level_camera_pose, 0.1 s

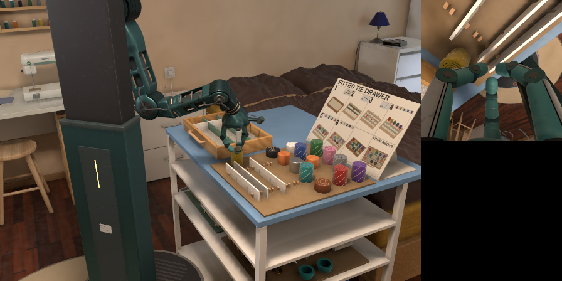R 73 613 1359, 0 100 2, -76 1 -65, 14, tips 0 -16 152, 13 7 152, -13 8 152. Base. Camera 724, -1 39 92, 100 3 0
R518653590500600502424501435014t500500500i500500500m500500500 B500500500

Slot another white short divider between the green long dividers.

R520657575501600501415501448014t500501500i500499499
